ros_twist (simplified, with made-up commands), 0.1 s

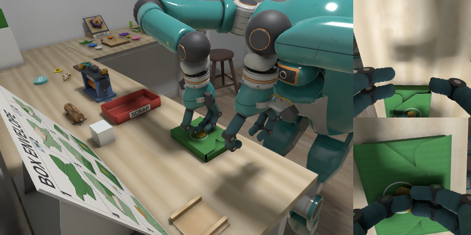R 442 -87 31, -8 1 -100, -99 10 8, 0, tips 0 -9 129, 12 6 130, -12 5 130. L 464 73 90, -1 -9 -100, 100 -9 0, 40, tips 0 29 130, 12 -28 131, -12 -28 131. Base. Camera 844 329 436, -52 -68 -53, -77 64 -7

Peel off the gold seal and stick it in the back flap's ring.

right_twist: {linear: {x: 0.000, y: 0.000, z: 0.000}, angular: {x: 0.00, y: 0.00, z: 0.00}}
right_gripper: {position: 0.000}
right_thumb: {thumb_x: 0.000, thumb_y: 0.000, thumb_z: 0.000}
right_index: {index_x: 0.000, index_y: 0.000, index_z: 0.000}
right_middle: {middle_x: 0.000, middle_y: 0.000, middle_z: 0.000}
left_twist: {linear: {x: -0.043, y: -0.140, z: -0.059}, angular: {x: -0.66, y: 0.01, z: 0.07}}
left_gripper: {position: 0.040}
left_thumb: {thumb_x: 0.000, thumb_y: 0.000, thumb_z: 0.000}
left_index: {index_x: 0.000, index_y: 0.000, index_z: 0.000}
left_middle: {middle_x: 0.000, middle_y: 0.000, middle_z: 0.000}
cmd_vel: {linear: {x: 0.000, y: 0.000}, angular: {z: 0.00}}
